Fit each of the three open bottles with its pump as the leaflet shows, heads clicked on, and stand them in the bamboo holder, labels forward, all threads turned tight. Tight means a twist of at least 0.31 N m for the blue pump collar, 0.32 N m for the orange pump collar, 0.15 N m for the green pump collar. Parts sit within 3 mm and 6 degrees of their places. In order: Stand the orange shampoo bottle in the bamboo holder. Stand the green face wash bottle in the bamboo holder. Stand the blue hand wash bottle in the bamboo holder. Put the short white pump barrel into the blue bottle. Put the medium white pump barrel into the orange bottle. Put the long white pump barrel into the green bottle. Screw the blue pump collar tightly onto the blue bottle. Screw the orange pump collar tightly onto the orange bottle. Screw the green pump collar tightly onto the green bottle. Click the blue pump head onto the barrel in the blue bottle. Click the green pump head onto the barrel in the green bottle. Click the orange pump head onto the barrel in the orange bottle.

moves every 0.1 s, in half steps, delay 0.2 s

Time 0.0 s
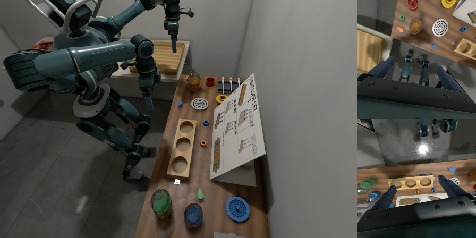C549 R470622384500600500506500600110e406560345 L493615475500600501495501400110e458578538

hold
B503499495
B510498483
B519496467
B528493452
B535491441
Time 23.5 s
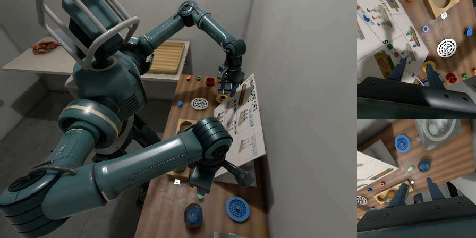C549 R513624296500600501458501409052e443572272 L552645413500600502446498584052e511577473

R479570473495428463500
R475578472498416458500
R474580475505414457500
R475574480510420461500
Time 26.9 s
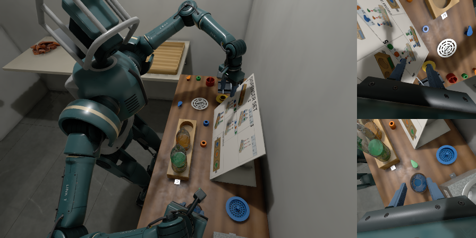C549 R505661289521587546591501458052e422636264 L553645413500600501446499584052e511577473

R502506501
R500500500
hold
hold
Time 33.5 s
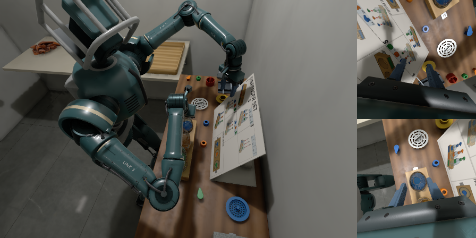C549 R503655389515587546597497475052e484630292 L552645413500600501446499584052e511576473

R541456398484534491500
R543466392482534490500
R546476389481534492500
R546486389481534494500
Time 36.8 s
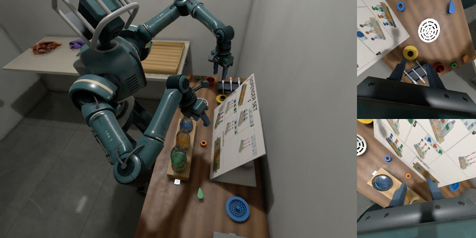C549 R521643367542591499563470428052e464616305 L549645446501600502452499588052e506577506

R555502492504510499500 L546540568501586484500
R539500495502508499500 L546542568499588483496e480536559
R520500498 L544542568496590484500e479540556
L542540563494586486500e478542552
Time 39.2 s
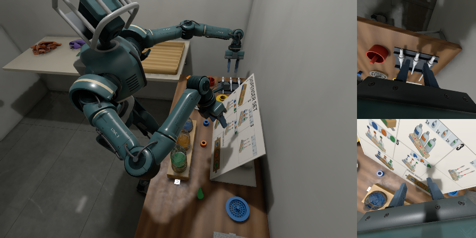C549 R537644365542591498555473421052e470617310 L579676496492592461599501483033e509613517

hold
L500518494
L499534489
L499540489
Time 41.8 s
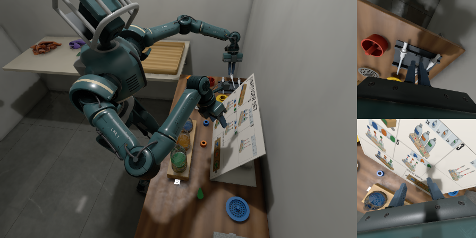C549 R537644365542591498555473421052e470617310 L575675488501596472600501505008e504606525

L472474467517466505500
L471476466517466505500
L469476465519464506500
L465474462519462508500
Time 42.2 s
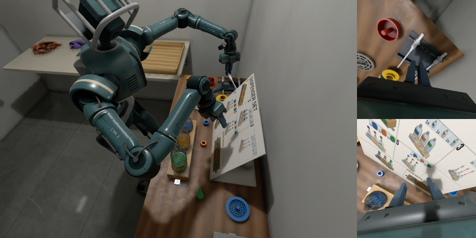C549 R537644365542591498555473421052e470617310 L569670482504599484596501527008e503601526

L453466448523450513500
L439456433527438521500e525450437
L431452425528432525500
L429452422525430528500
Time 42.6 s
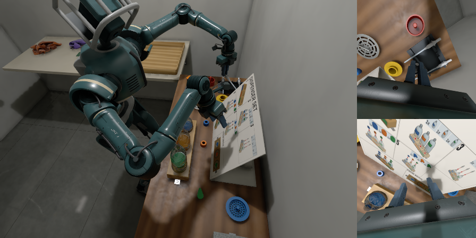C549 R537644366542591498555473421052e470617310 L560663472499600501582500558008e505593521

L428454420522428532500
L427454417517430534500
L425452415512430535500
L424452412507430538500e506490460
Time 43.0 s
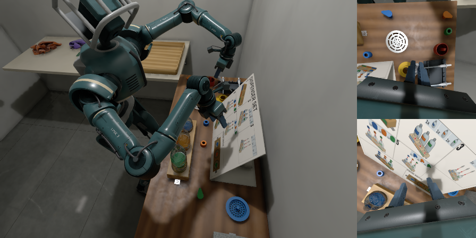C549 R537644366542591498555473421052e470617310 L544652455473595513541500591008e510585504

L427454409501430538500
L428454405497430537500
L429456403491430537500
L433456403485430535500
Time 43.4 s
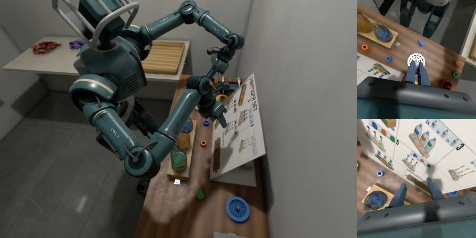C549 R537644365542591498555473421052e470617310 L526640432443581490482499598008e512583496

L436456401481430534500e488496540
L438456402478430533500
L440460400473428527500
L447464405470430522500
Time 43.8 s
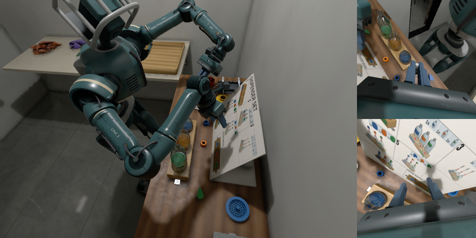C549 R537644366542591498555473421052e470617310 L513632413439565455440499580008e510583500

L459478423472442517500
L473494446478458510500
L487498473488476505500
L498500493
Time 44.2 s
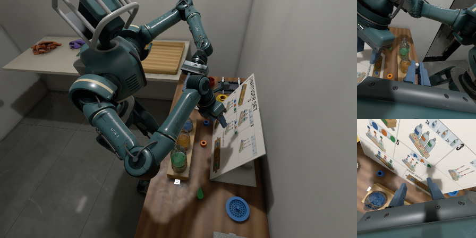C549 R537644365542591498555473421052e470617310 L502626394459544420411499545008e508583509

L502500501498498499500
hold
hold
L500514500
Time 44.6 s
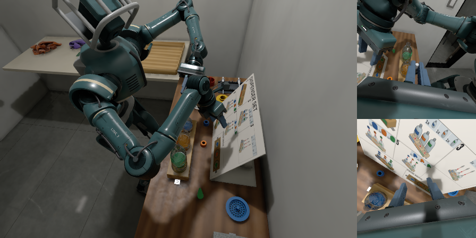C549 R537644365542591498555473421052e470617310 L501626392464541416408499539008e508585510

L500526500
L500530500
L500530500
L500536500
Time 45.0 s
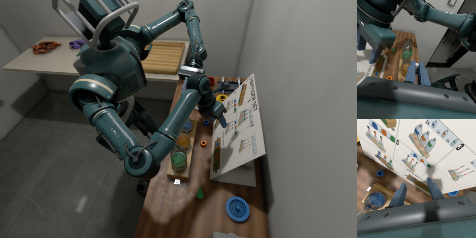C549 R537644365542591498555473421052e470617310 L501629392464541416408500539008e509586510

L500546500
L500558500
L500566500
L500560500
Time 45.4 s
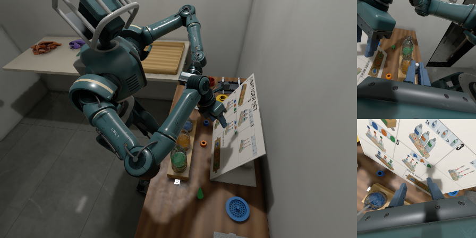C549 R537644365542591498555473421052e470617310 L501638392464541416408500539008e510592509

L502550501
L502542501
L501554502
L501562502
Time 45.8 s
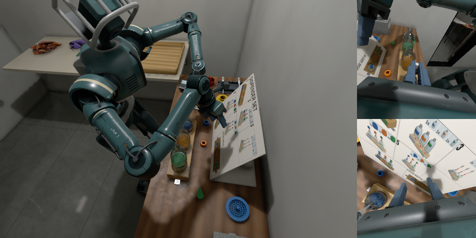C549 R536643366542591498555473421052e470617310 L501648392464539415408501539008e512600508

L501568504
L501518496
hold
L499506504502500499500
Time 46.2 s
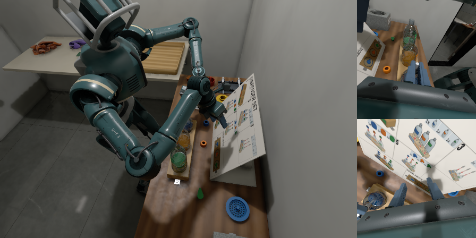C549 R537644365542591498555473421052e470617310 L501657392464539415408500539008e513606507

hold
hold
hold
R492502472504520516500 L501506502502500501526
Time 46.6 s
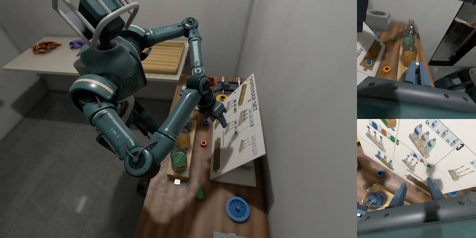C549 R537644365542591498555473421052e470617310 L501656392465539415408501539008e513606507

R483504445505540533500
R477502430510554543500e497470495
R474500427513558546500e493452489
R477500439514550538500e488460490 Le500494500
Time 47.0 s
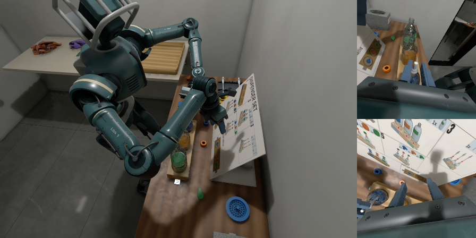C549 R534644358526596494542483411052e470616310 L501657392464540415408500539027e513607507

R485500460513534525500e490474493 L501494502
R494500479507518512500 L505478512
L511464526502502499500
L514468542509518497500
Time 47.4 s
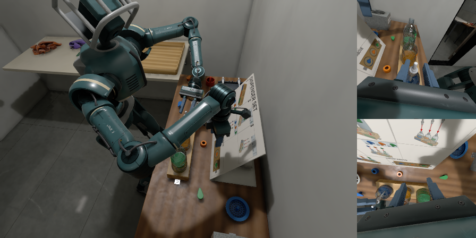C549 R530644346500600500512500401052e468608308 L501656392464540416408500539034e513606507

L521482556517538491500
L535498577526558483500
L545508599531572474500
L555516615531580468500
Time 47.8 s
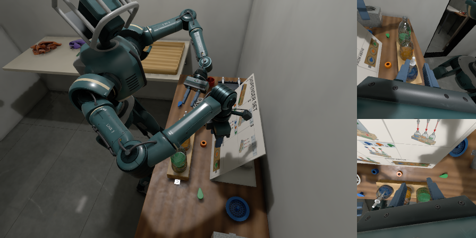C549 R530644346500600500511500401052e468607308 L505651403451550428417501556034e511597510

L562520621526584462500
L566524620521586458500
L570524620514586454500
L575524617506586454500e490476505
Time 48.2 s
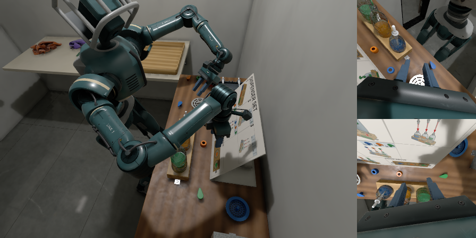C549 R530644346500600500512500401052e468607308 L518654428439575476464501593034e513590502

L578524616499586454500
L577526611491586453500
L579526605484586456500
L579526599477586460500
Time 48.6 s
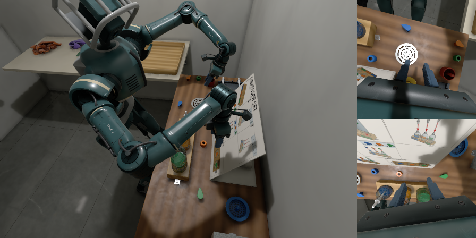C549 R530644346500600500512500401052e468608308 L534659453465593509528501596034e511586504

L575526592473584465500e455528595
L559524574475570474500e458528577
L541518556477552485500
L534514546480544490500
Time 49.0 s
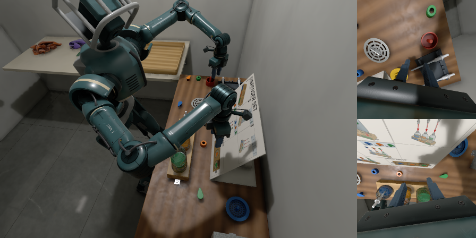C549 R530644346500600500512500401052e468608308 L550665475498600503579500561034e503589523

L533514541480542490500
L532516541478542491500
L529518542479542494500
L528516540478542496500
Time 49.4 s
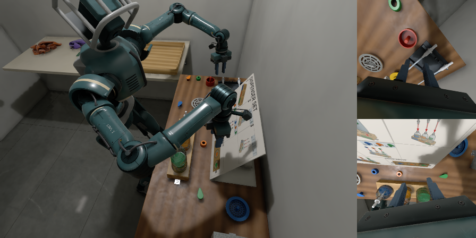C549 R530644346500600500512500401052e468607308 L558668485504599486595501531034e496596533

L528516538478542497500
L524522537477542499500
L520528531477542499500
L511520518485528500500
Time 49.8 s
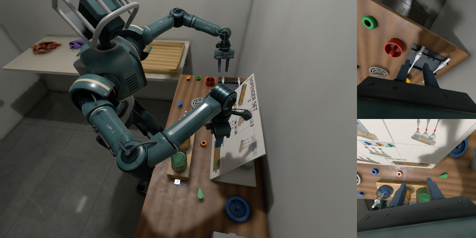C549 R530644346500600500512500401052e468607308 L564672494499595468600501499034e495603535

hold
hold
hold
R500500500
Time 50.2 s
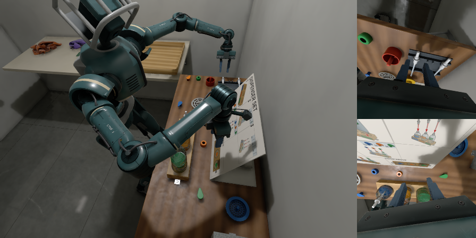C549 R530644346500600500512500401052e468607308 L566676497492591460599501483034e499608532

hold
hold
L500518500
L501536498
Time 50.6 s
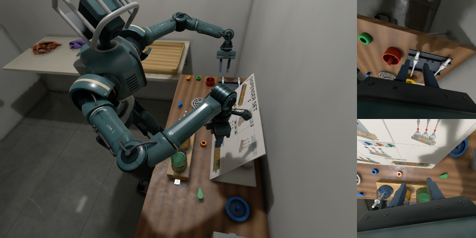C549 R530644346500600500512500401052e468607308 L566676497492592461599501483034e499608532

L501542496
L500540494
L500536494
L499530496e509508492
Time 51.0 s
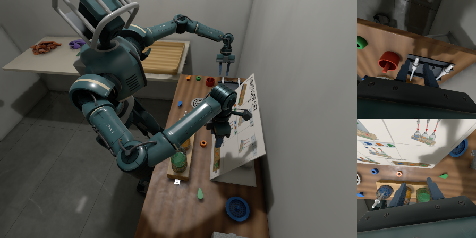C549 R530644346500600500512500401052e468607308 L566683497492592461599501483034e500611531

Re500496500 L500518500
L500504500
hold
L500500500500500500474
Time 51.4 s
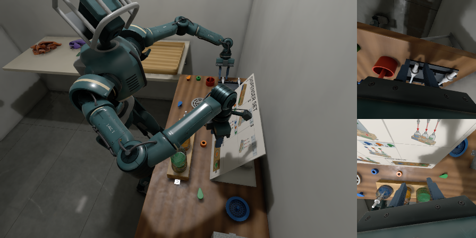C549 R530644346500600500512500401052e468607308 L566688496493592461599501483034e501612530

hold
hold
hold
hold
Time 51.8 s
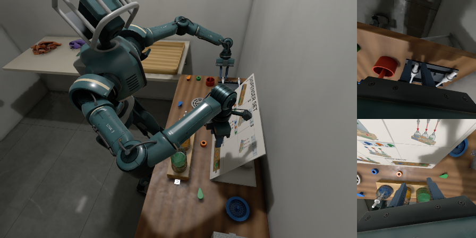C549 R530644346500600500512500401052e468607308 L566688496493592461599501483019e501612530

L498500499500500500497
hold
hold
hold
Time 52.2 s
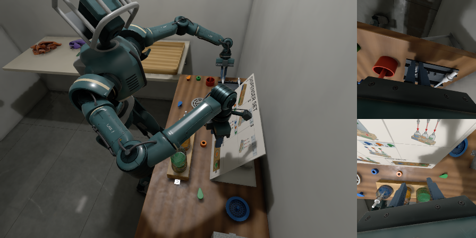C549 R530644346500600500512500401052e468607308 L566688496493592460599501483007e501612530

hold
L500478500
L498454499502504501500
L494438492507514498500
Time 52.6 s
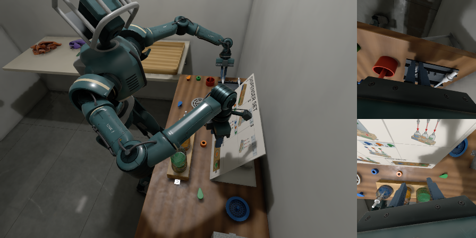C549 R530644346500600500512500401052e468607308 L566688496493592461599501483007e501612530

L485436481514528496500
L472430460523544492500
L462424440528556490500
L457424428527560485500
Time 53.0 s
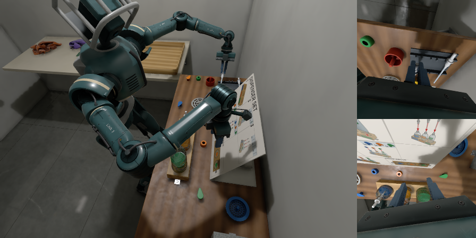C549 R530644346500600500512500401052e468607308 L563672491489595472593500463007e500603531

L456430424526560483500e504446480
L455432420525562478500e506446475
L456434418522562475500e507450471
L457436416518560474500e505452470
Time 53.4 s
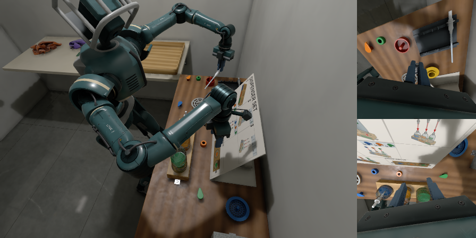C549 R530644346500600500512500401052e468607308 L555658477494600494571501429007e500595528

L458436412514560473500
L459438408511560472500
L459440406507560471500
L457440406503562470500
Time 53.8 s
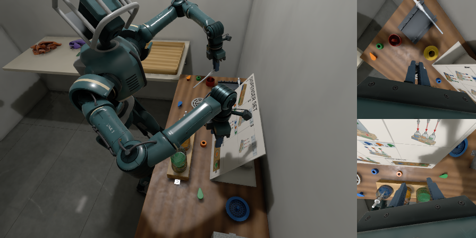C549 R530644346500600500512500401052e468607308 L545643458515599506531501405007e501584521

L454440403499562468500e497460468
L453444398495560469500e495462467
L454444396493560469500
L453446394488562469500
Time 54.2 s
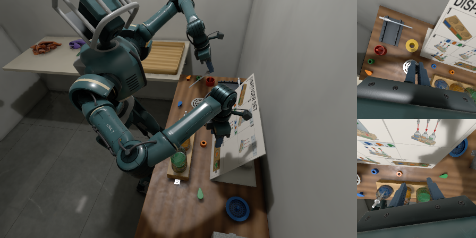C549 R530644346500600500512500401052e468607308 L536630436540592494484501401007e502575514

L449446393485562473500
L447448392480560475500e505490476
L444450389478562477500e508496475
L440454388475562478500e514508473
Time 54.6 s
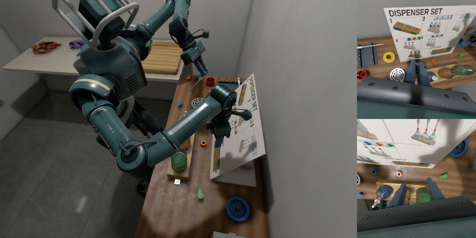C549 R530644346500600500512500401052e468607308 L525618412550579465441501419007e502570507

L440458388474562482500e522520469
L438464387471562487500e528530463
L436474389468560488500e532538455
L442494403471556493500
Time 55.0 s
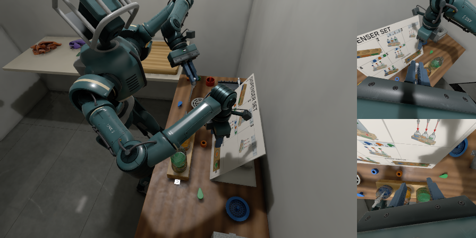C549 R530644346500600500512500401052e468607308 L511608387536562430411501455007e505571500

L450514422474548496500
L470526453480534498500
L487530479487522500500
L497520495493512502500
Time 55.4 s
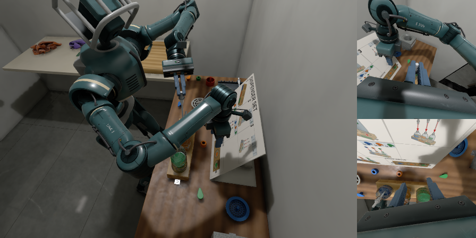C549 R530644346500600500512500401052e468607308 L499607368507545411400501493007e512581490

hold
hold
hold
hold
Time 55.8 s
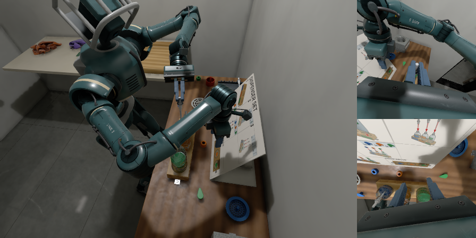C549 R530644346500600500512500401052e468607308 L498611366499540409400501501007e514587490

L502512499
L503524497
L501528496498500499500
L501530498
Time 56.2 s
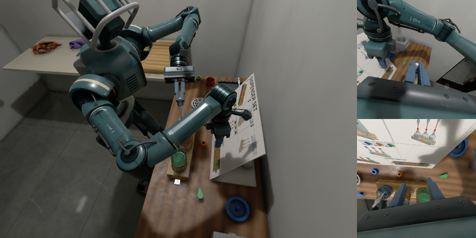C549 R530644346500600500512500401052e468607308 L498613366500541409400500501007e514588490

L500538500
L500546500
L500558500
L502566501
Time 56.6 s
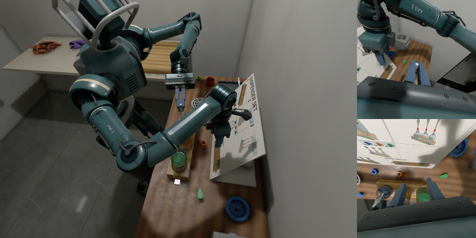C549 R530644346500600500512500401052e468607308 L498620366500540408400501501007e516594489

L502570501
L499568502
L499558502
L500548500
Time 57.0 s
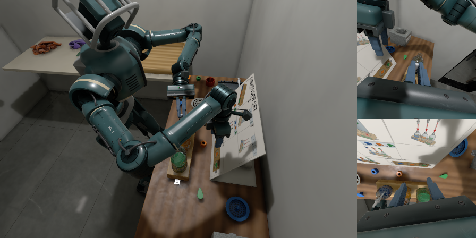C549 R530644346500600500512500401052e468607308 L498635366500540408400501501007e517607489

L500542500
L500538500
L502530501
L500522500
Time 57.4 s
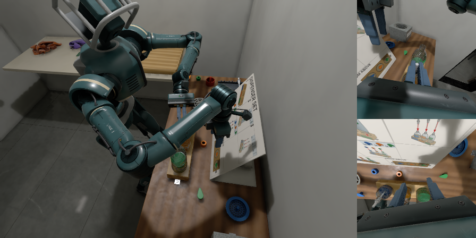C549 R530644346500600500512500401052e468607308 L498645366500540408400501501007e517617489

L500512500
hold
hold
R495502475500514500500 L500506500501500502526
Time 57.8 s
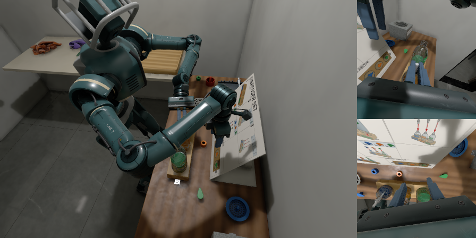C549 R530644346500600500512500401052e468607308 L498649366500539408400501501007e517621489

R490500449500528500500
R488500429502538501500 L500504500502500501500
R486500423500542500500
R488500436500536500500
